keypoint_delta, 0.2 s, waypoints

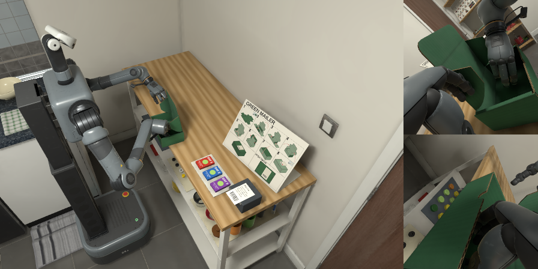R -195 1231 1221, 39 90 18, -40 -1 92, 30, tips 17 23 123, 26 69 124, 6 70 124, -13 40 67. L -246 1133 1391, 32 93 -17, -67 35 66, 73, tips 17 0 124, 28 -91 125, 6 -90 125, -13 -40 67. Base. Camera 2113, 0 71 70, 100 0 0

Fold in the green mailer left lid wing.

R500509500502501490498503501t500500500i501511502m500500500r500500500 L504504468522495530512496508t500499500i501496499m500497500r500500500 B500500500
